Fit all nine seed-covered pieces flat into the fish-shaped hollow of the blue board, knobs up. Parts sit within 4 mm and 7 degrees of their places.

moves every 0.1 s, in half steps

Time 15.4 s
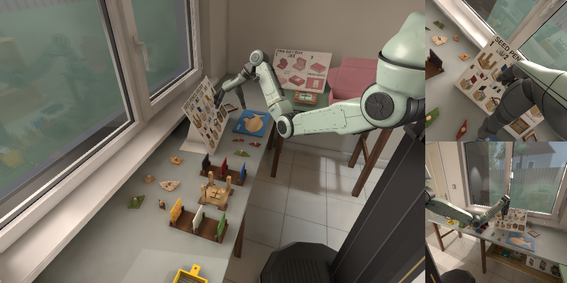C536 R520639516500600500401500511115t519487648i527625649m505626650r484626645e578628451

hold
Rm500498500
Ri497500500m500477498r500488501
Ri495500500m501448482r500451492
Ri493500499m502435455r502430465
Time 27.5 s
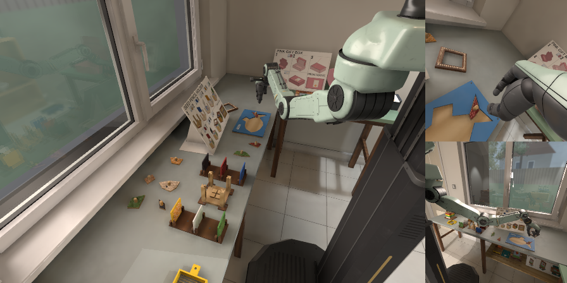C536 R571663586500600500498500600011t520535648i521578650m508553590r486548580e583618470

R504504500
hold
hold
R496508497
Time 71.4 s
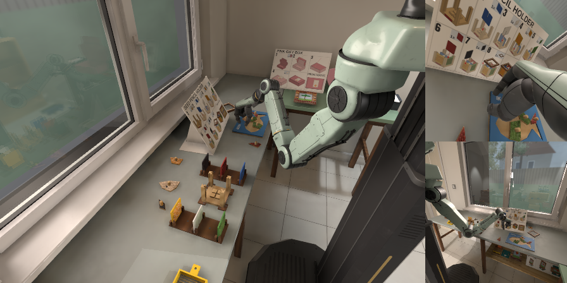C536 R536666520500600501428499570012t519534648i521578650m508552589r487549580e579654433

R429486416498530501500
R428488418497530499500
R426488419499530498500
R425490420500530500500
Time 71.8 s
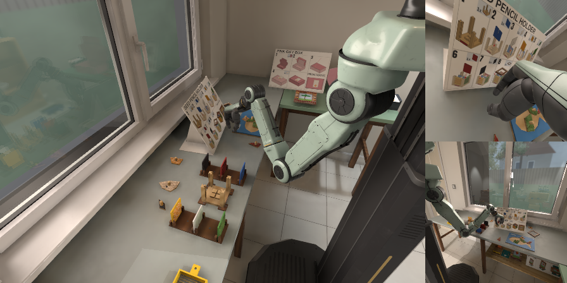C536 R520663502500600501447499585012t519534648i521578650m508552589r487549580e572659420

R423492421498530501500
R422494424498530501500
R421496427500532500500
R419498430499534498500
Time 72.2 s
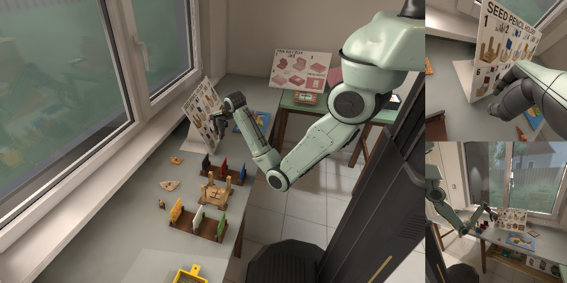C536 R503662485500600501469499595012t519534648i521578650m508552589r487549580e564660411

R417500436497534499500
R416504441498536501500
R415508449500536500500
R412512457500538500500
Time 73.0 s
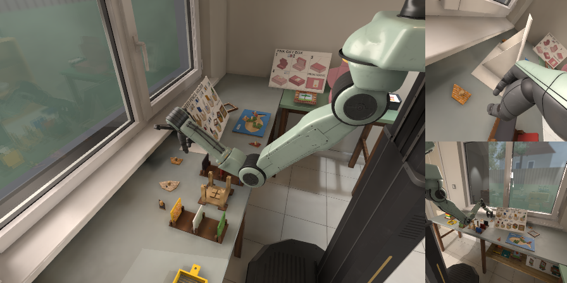C536 R466668469500600500526500597012t519534648i521578650m508552589r487549580e535649407

R437530509500530500500
R444530515501528502500
R453532519501524502500
R461536521499520503500
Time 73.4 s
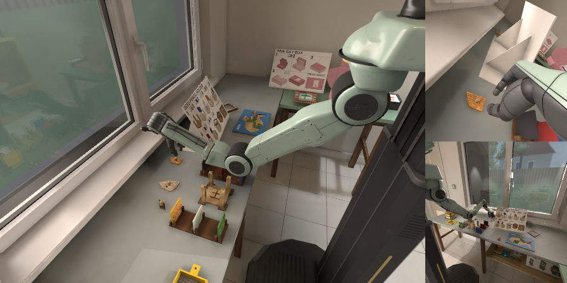C536 R454675472501600500546499589012t519534648i521578650m508552589r487549580e523638410

R471538518499516503500
R481536515501510502500
R490536510501504502500
R497536504
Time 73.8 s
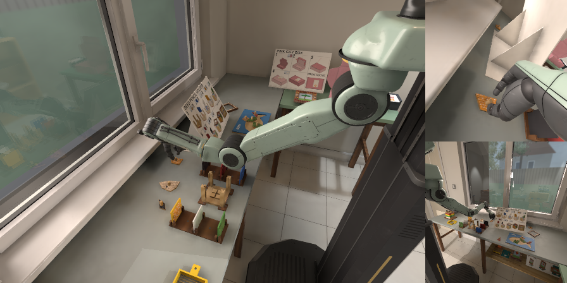C536 R450684475500600500552500586012t519534648i521578650m508552589r487549580e517631413

R501528502
R500518500
hold
R500502500500500500500
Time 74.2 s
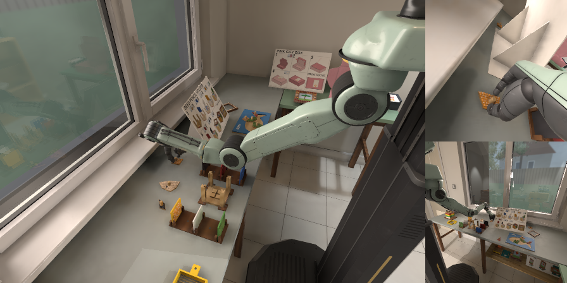C536 R450687475500600500551500586012t519534648i521578650m508552589r487549580e518632413

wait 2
Rt500501500i500497500
Rt500504500i501494500
Ri501494500
Rt500504500i501494500
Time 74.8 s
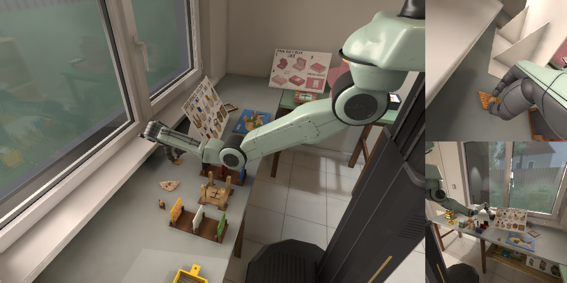C536 R450687475500600500551500586006t519537648i521573650m508552589r487549580e518632413

Rt500504500i500494500
Rt500504500i500494500
Rt500504500i501494500
Rt500502499i501496498m500500499
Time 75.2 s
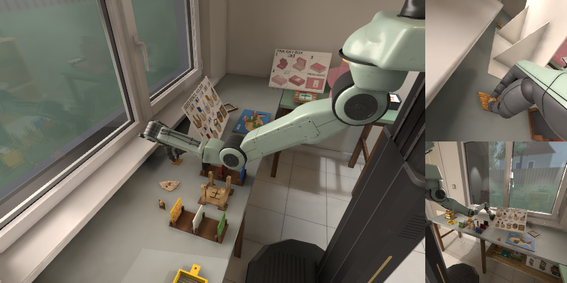C536 R450687475500600500551500586001t519540649i521569651m508552589r487549580e518632413

R500498500t500503499i501495498m500500497r500500497
R500490500m500500496r500500496
R501478497i500497499m500500496
R501462490500496500500t501504499m500500496r500501497
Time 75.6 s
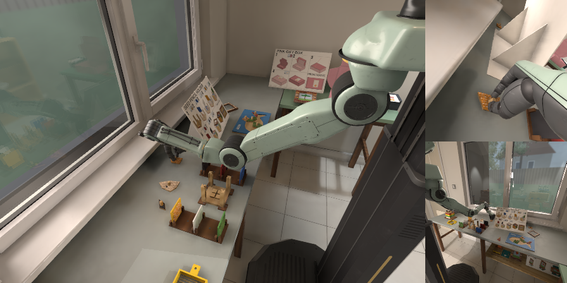C536 R450685475500600500551500586002t519539649i522568650m508553586r487549576e518632413

R500452479500490500500
R499450457500480500500
R502454437500470500500
R502458421500464500500
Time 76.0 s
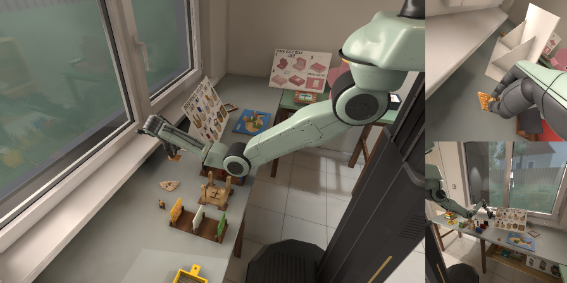C536 R450674466499600500538500592001t520540649i522568650m508553583r487550574e522638408

R504462411499460498500
R503468405499456498500
R503474401499454498500
R505478397499454498500
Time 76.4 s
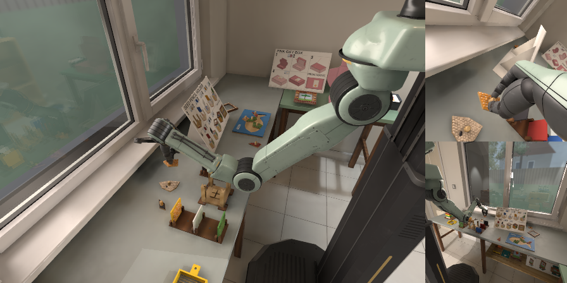C536 R451666445500600500506500600001t520540649i522568650m508553583r487550574e529647397

R505478397499454498500
R504480395500454500500
R506482394500454500500
R508484393497454499500
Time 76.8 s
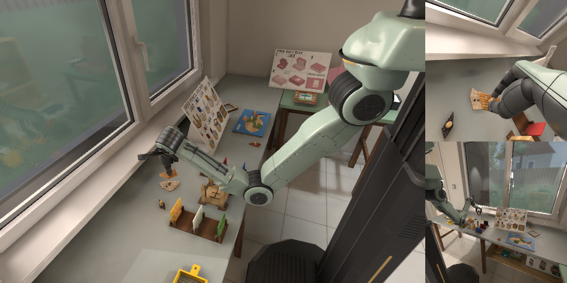C536 R452662422499600501472499596001t520540649i522568650m508553583r487550574e537653388

R508484393497454499500
R509484392499454498500
R509484392499454498500
R509486392497454499500
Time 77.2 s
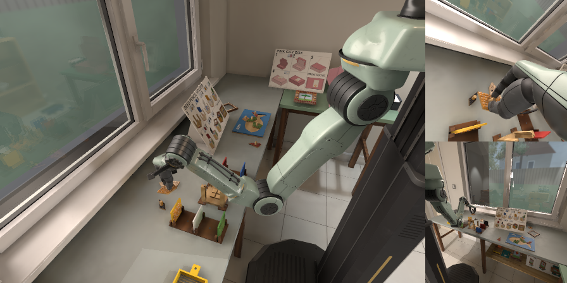C536 R454658399500600501441499580001t520540649i522568650m508553583r487550574e542656380

R512486393497454499500
R514486392497456499500
R514486392497454499500
R514486392497454499500
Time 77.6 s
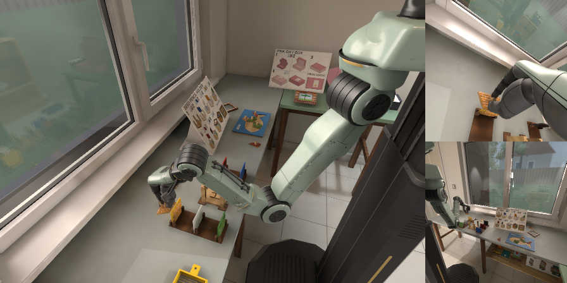C536 R457655375500600501417499555001t520540649i522568650m508553583r487550574e546657374

R516486391499454498500
R518484392500454500500
R518484392497454499500
R518484392497454499500
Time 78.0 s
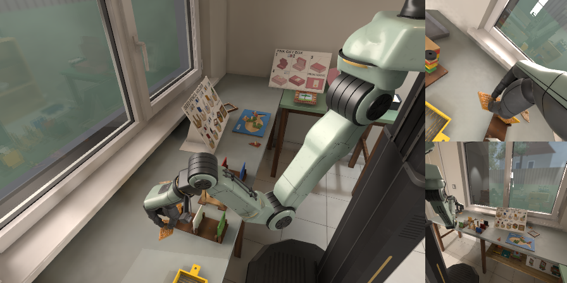C536 R461651352500600501403500524001t520540649i522568650m508553583r487550574e547657368

R521484393497454499500
R523484392497456499500
R526482393497456499500
R528482393497454499500
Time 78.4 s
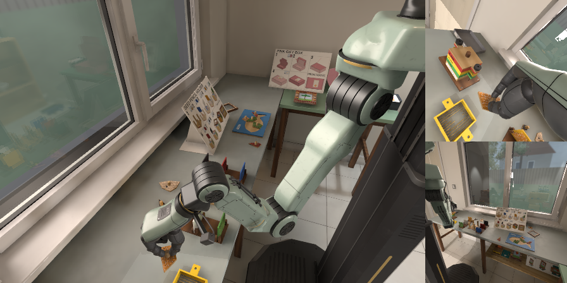C536 R467648328500600501400500490001t520540649i522568650m508553583r487550574e546655361

R528482393497454499500
R531482394497454499500
R534482395497456499500
R534484404497458499500
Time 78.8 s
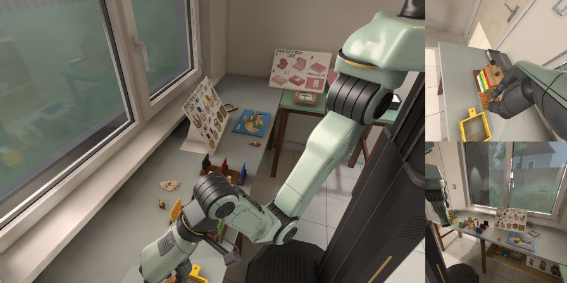C536 R474644305500600501410500457001t520540649i522568650m508553583r487550574e545652353

R533484414497462499500
R528490430499470498500
R524494444497476499500
R517502464497482499500
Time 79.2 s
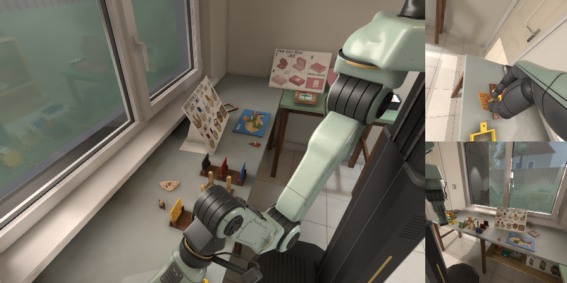C536 R480641290500600501422500437001t520540649i522568650m508553583r487550574e544649347

R510508481498490501500
hold
R501502497
R499500498499500498500
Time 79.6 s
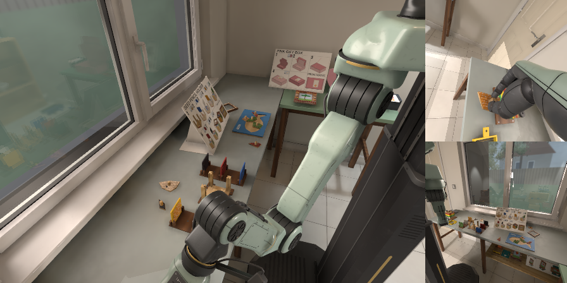C536 R481642287499600500425500434001t520540649i522568650m508553583r487550574e545649347

R500500500
hold
B500500498
B500500494
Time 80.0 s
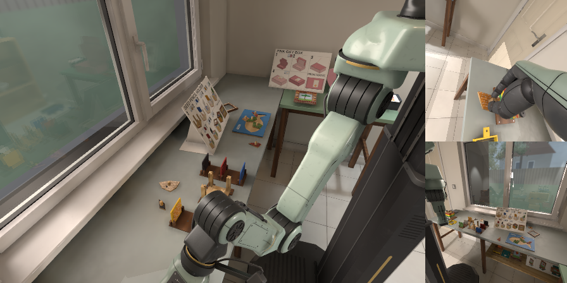C536 R481642287500600500425500434001t520540649i522568650m508553583r487550574e544649347

B500500490
B500500486
B500500481
B500500477
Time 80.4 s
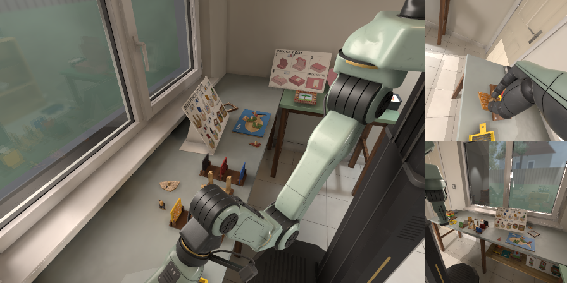C536 R477642292500600500423500437001t520540649i522568650m508553583r487550574e543649350

R498500501 B500500473
B500500469
B500500465
B500500461
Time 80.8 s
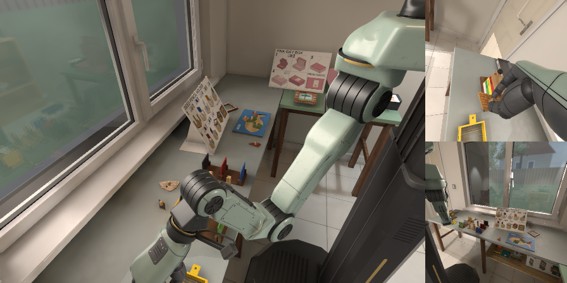C536 R470642305500600500417500444001t520540649i522568650m508553583r487550574e541649356

R501498502 B500500458
B500500455
B500500452
B500500449
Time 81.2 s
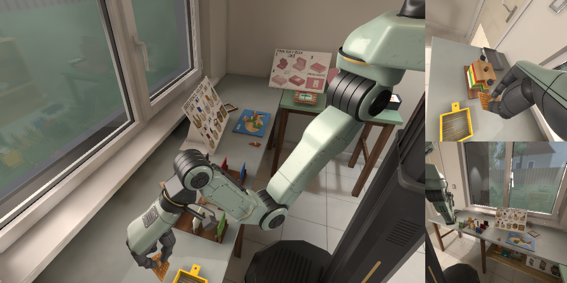C536 R461642325500600500410500456001t520540649i522568650m508553583r487550574e538649365

B500500445
R501500502 B501500442
B501500440
B500500439
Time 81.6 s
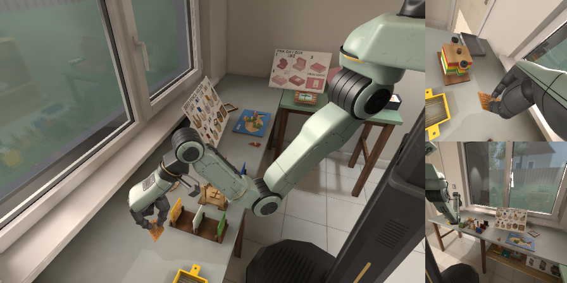C536 R454642352500600500404500473001t520540649i522568650m508553583r487550574e537649378

R500500500 B500500436
R500500500 B500500435
B500500433
B500500432
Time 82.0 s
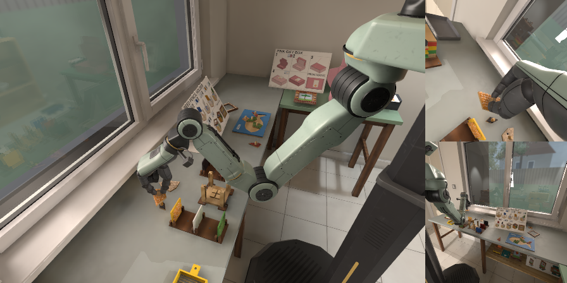C536 R452642384500600500400500493001t520540649i522568650m508553583r487550574e539649392

B500500431
B500500430
B500500430
B500500429
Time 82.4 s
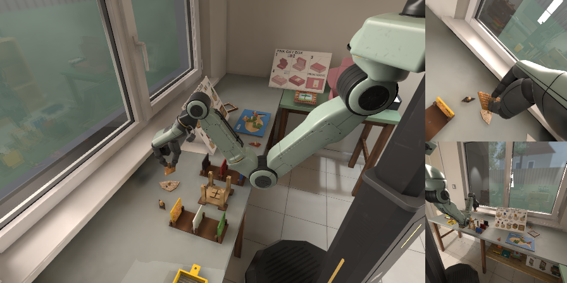C536 R457642417500600500401500514001t520540649i522568650m508553583r487550574e544649407

B501500429
B501500430
B500500431
B500500431
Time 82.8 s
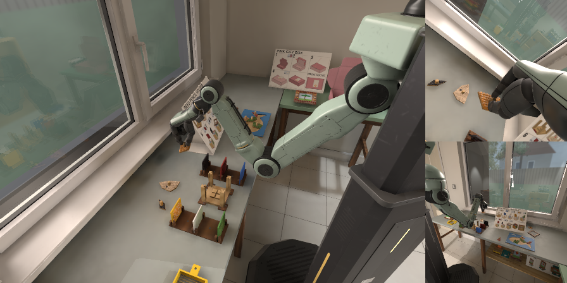C536 R469643449500600500406500535001t520540649i522568650m508553583r487550574e552649421

B500500433
B500500434
B500500436
B500500437
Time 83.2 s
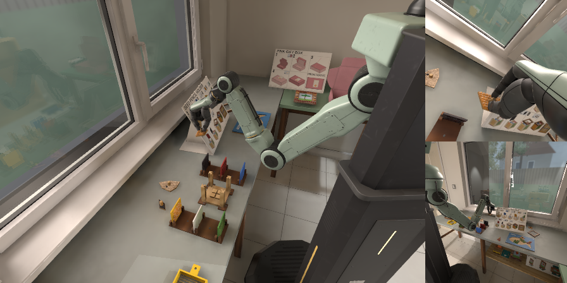C536 R487642476500600500416500554001t520540649i522568650m508553583r487550574e561649431

B500500440
B500500442
B500500445
B500500447
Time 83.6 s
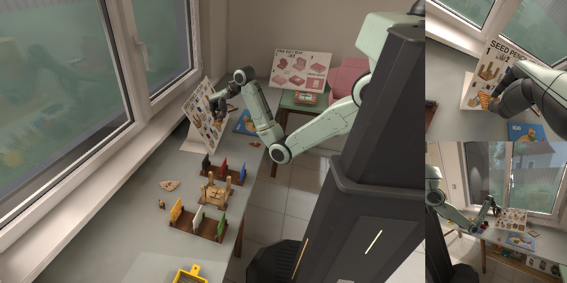C536 R506642496500600500427500568001t520540649i522568650m508553583r487550574e572649439

B500500451
B500500453
R499500498 B501500457
B501500460
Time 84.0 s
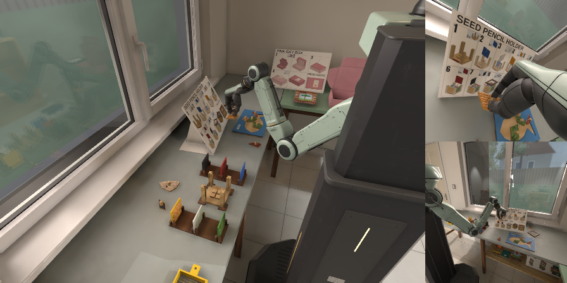C536 R525642510500600500437500578001t520540649i522568650m508553583r487550574e581649444

B500500464
B500500468
R499498498 B500500472
B500500476
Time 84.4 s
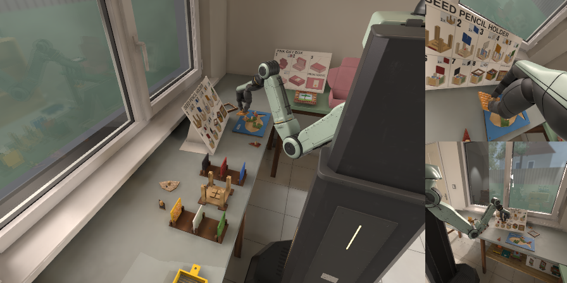C536 R538642518500600500445500584001t520540649i522568650m508553583r487550574e588649446

B500500480
B500500484
R497500499 B500500488
B500500493
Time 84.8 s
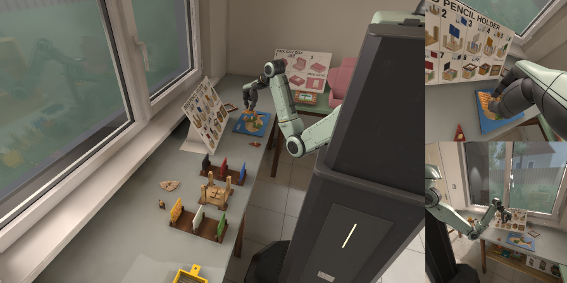C536 R546642521500600500450500587001t520540649i522568650m508553583r487550574e591649447

hold
B503500500
B508500501
B514500503
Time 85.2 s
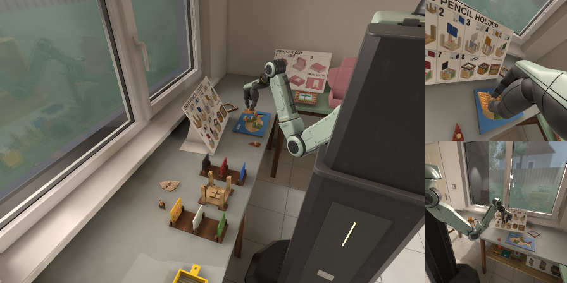C536 R546642522500600500450500587001t520540649i522568650m508553583r487550574e592649448

B520500504
B525500505
B531501505
B537501507
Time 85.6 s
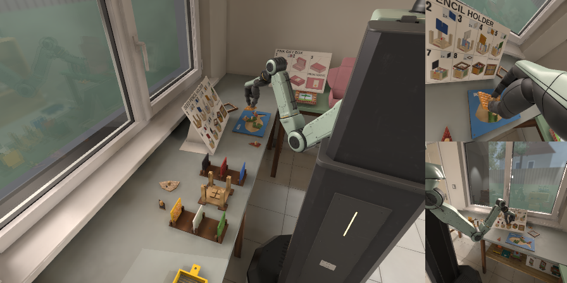C536 R549642531500600500449500586001t520540649i522568650m508553583r487550574e596649458

B541500506
B545500506
B550501509
B554501511
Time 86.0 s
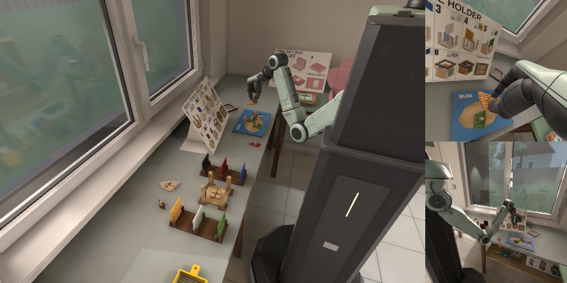C536 R554642547500600500447500585001t520540649i522568650m508553583r487550574e603649475

B557501510
B559501510
B561501510
B563501510
